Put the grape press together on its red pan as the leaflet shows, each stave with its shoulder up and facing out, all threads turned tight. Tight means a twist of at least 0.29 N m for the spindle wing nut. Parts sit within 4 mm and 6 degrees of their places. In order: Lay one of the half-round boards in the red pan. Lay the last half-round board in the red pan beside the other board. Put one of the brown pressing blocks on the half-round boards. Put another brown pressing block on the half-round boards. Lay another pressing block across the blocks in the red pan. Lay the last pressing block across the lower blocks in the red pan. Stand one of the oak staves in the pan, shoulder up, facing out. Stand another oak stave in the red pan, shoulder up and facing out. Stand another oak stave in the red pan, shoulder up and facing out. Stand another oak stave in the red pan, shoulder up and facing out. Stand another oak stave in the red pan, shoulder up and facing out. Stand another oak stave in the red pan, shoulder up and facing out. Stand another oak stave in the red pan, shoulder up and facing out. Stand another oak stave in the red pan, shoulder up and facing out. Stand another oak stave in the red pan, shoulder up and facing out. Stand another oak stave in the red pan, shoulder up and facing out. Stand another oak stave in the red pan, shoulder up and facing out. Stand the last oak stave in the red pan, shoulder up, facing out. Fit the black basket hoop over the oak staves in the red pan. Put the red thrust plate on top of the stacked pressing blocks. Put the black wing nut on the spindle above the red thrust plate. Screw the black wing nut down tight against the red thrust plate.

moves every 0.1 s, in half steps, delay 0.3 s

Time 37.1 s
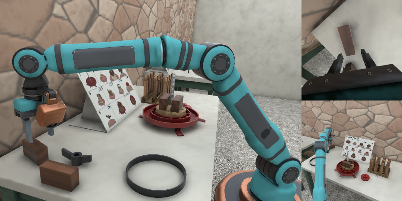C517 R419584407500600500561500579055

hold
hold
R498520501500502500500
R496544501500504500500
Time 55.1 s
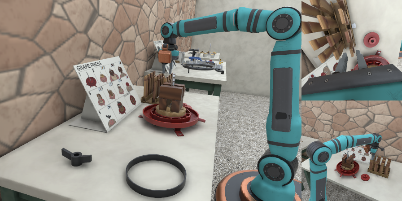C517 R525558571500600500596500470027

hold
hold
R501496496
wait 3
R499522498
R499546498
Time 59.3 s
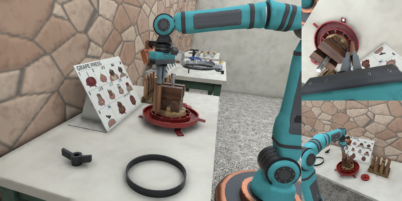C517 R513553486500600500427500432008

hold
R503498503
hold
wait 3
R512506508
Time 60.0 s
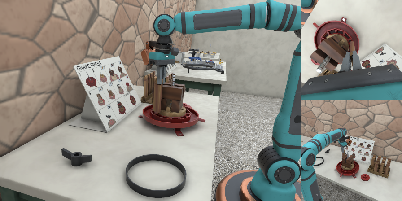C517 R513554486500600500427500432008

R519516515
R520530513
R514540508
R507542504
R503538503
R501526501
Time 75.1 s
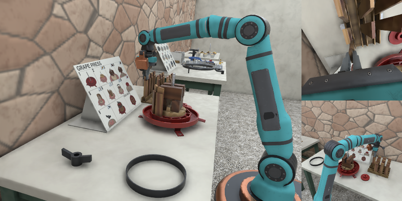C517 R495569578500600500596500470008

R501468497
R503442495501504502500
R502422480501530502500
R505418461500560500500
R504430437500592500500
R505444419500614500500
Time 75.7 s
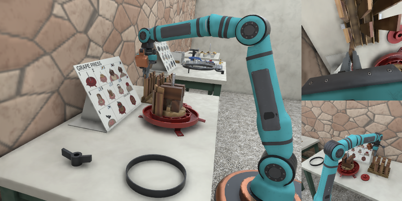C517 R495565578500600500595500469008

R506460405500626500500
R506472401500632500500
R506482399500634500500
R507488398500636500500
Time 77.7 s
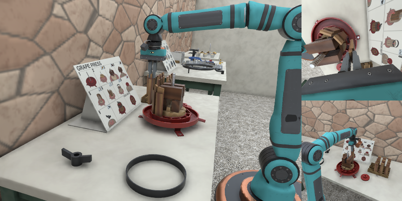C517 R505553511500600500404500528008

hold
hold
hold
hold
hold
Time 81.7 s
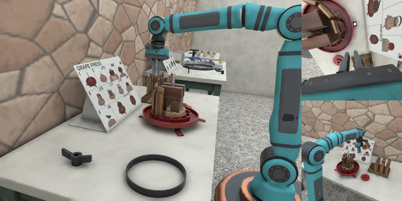C517 R509554534500600500404500529014

R572512660
R577512650
R573510628
R563506602
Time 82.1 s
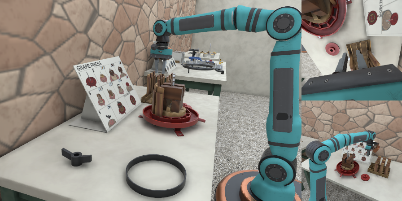C517 R516556561500600500404500529027

R545504570
R526500538
hold
R505496503
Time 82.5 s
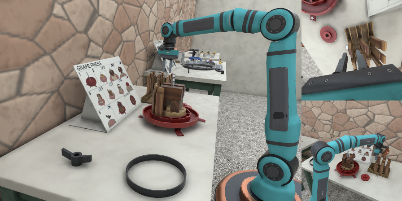C517 R527558581499600500404500529027

R502496499500500500500
hold
hold
R503522497
R503546495
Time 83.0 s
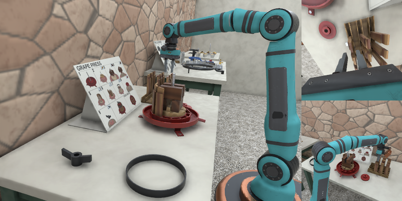C517 R529558584500600500404500529027

R503562495
R501558498
R501540498
R503520497500500500473
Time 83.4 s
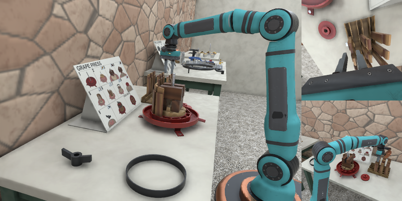C517 R529561584500600500404500529027

hold
R501498498
hold
R501492498
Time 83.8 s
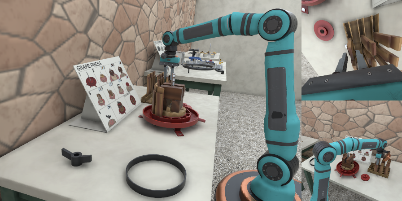C517 R529569584500600500404500529023

R501470498
R501444496500496500500
R494422481500474500500
R488416462500446500500
R476426436500416500500
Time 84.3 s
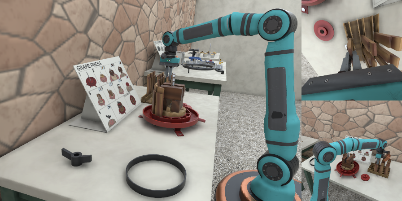C517 R529569584500600500404500529008

R469442416500394500500
R464460402500380500500
R461472395500374500500
R460482392500372502500
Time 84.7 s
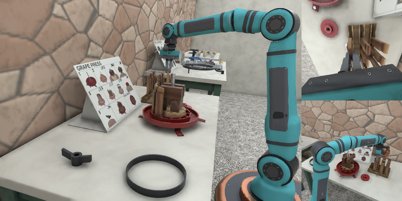C517 R527557580500600500400500508008

R460490391499370502500
R461494391499370502500
R463496391499370501500
R463498390498372501500
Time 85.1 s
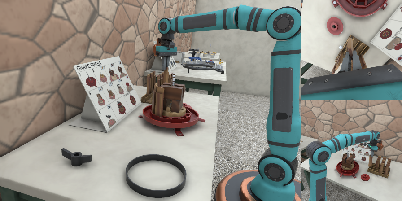C517 R521552565501600500416501445008

R463498389498372501500
R465498389500372500500
R469498389500372500500
R478498393500378500500
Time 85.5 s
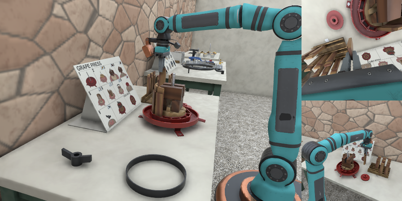C517 R515552548500600500472500404008

R487498398498390500500
R503502412498422499500
R515506430
R518506455
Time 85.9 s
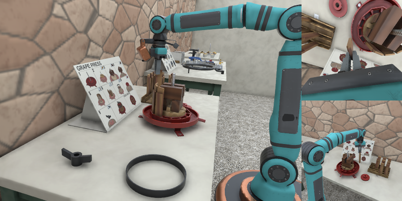C517 R510552531500600501539501408008

R513502477499494501500
hold
hold
R501496499500500500500
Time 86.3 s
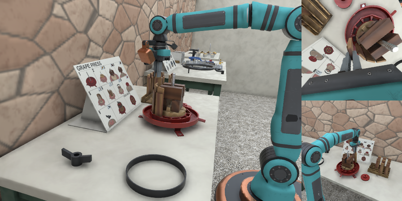C517 R511553519500600500567500426008

hold
R504498498
R511506491
R518518484
R516532482
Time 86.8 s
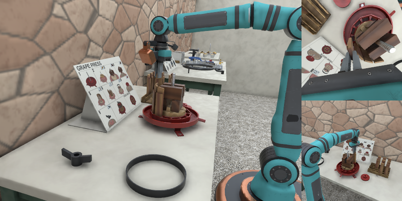C517 R511554518500600500568500427008

R512540487
R505542494
R504536498
R503526500
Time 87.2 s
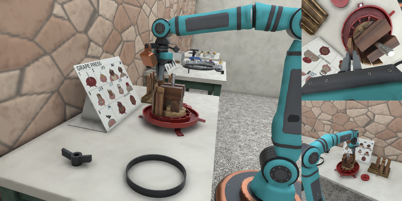C517 R513557516500600500568500427008

R503516500
hold
hold
R501498499
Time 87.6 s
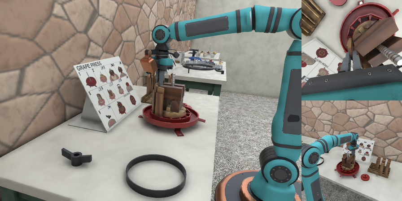C517 R513563516500600500568500427008

hold
hold
R501498499500500500510
R501498499501500501506
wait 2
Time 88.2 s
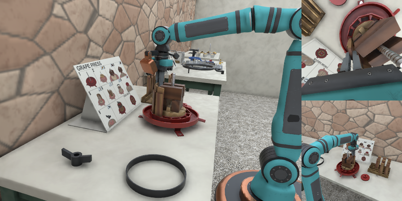C517 R513564516500600500568500427008

R503482500
R501456499
R502432507500508500500
R502416518500522500500
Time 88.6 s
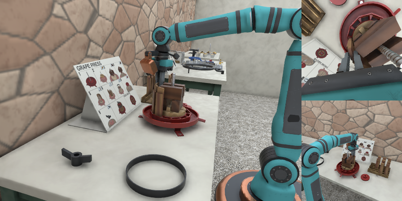C517 R513564516500600501568501427014

R502420542500548500500
R501438569500580500500
R502462592500606500500
R501482606500622500500
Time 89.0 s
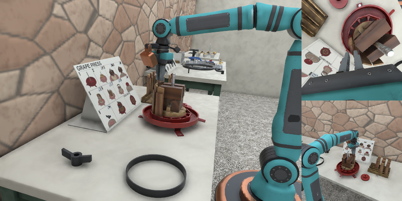C517 R513555517500600501564501423014

R503496612500628500513
R502506613500630500500
R502512614500632500500
R502516613502632500500
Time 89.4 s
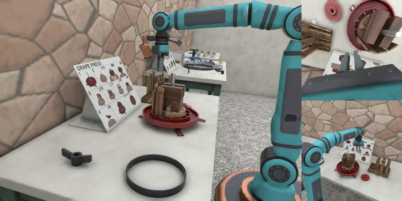C517 R513549531500600500514500401014

R501518613502632499500
R502518612502630499500
R503520612503630500500
R502520613501630501500
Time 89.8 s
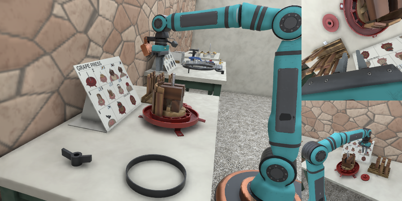C517 R513551549500600500446500416027

R503522608502628501500
R503520605502622501500
R501518592502604498500
R502514580502574498500
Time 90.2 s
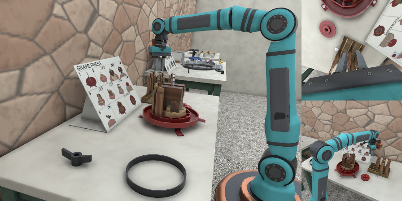C517 R513554567500600500404500471027

R502508556500544500500
R503504534
hold
R501496502502502499500
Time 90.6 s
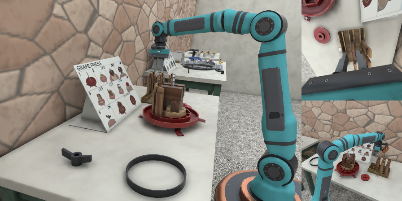C517 R513558581500600500403500524027

hold
hold
hold
R501522498
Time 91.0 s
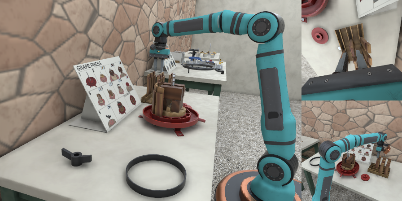C517 R514558584500600500404500529027

R501546498
R501562498
R501558498
R501540498
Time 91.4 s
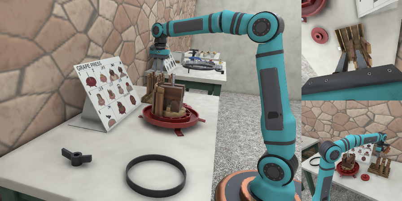C517 R513560584500600500404500529027

R501522498501502502473
hold
hold
R501498497500500500500
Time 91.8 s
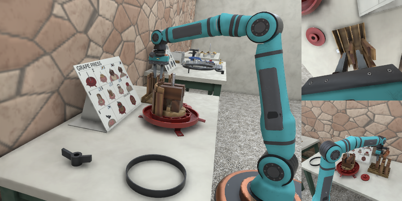C517 R513569584500600500404500529025

R499494498
R501470497
R503440495500494500500
R507412481500470500500
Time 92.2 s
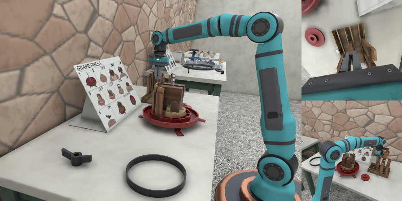C517 R513569584500600500405500530008

R509400462500438500500
R514416430500404500500
R520440401500382500500
R526466381500370500500
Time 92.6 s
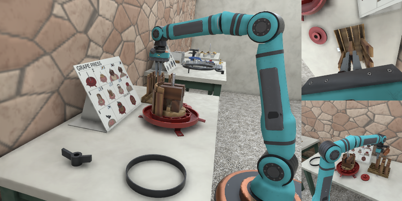C517 R514561583500600500403500523008

R529484372500364500500
R529492369500364500500
R530498369498362499500
R530498368498362499500
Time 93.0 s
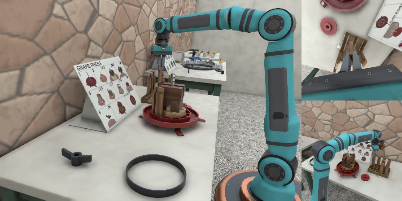C517 R516552569500600501407500463008

R528498369497364500500
R528498374498368501500
R527500382498380501500
R523502399500412500500
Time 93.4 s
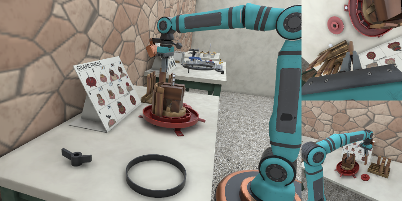C517 R521552549500600501457501410008

R520504416500448500500
R513504445
hold
hold
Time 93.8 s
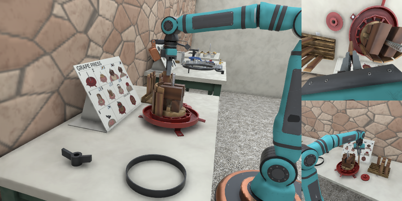C517 R524553531500600501517501401008

hold
hold
R503506486
R506516475
R506532475
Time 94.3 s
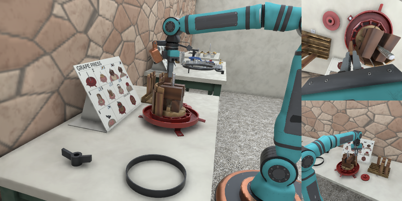C517 R525554526500600500522500403008

R506540483
R504542493
R503536497
R502526498
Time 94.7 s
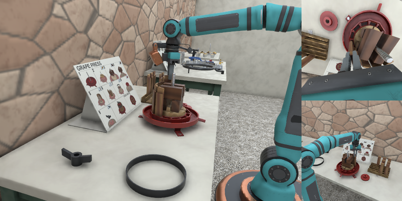C517 R526557523500600501522501402008

R502514498
hold
R502502498
hold
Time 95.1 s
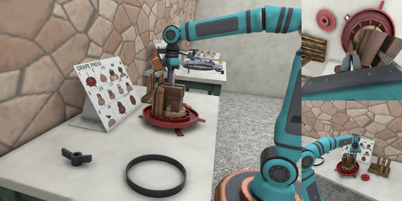C517 R526563523500600501522501402008

hold
hold
R502496498500500500510
R502496498500500500506
hold
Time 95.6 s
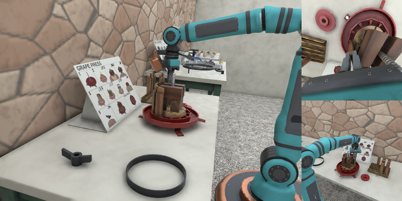C517 R526564523500600501522501402008

hold
R500494500
R500472500
R500448502
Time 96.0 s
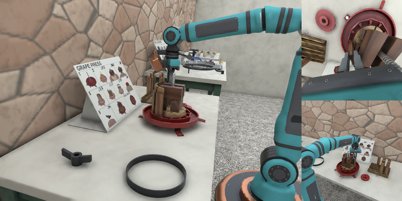C517 R526564523500600500522501402014

R498424510502510500500
R492414525502524500500
R479426559500554500500
R465448591500584500500
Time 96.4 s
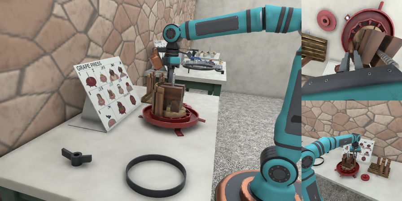C517 R526559523500600500522500402014

R455474620500608500500
R452494630500620500513
R449506635500624500500
R449516634500624500500
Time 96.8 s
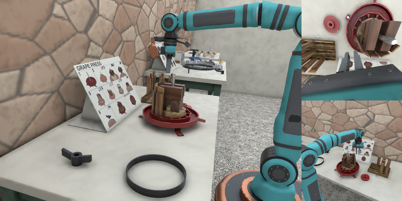C517 R522549532500600501493501400014

R449522635501624502500
R449526634501624502500
R450526634501624501500
R450526633502624501500
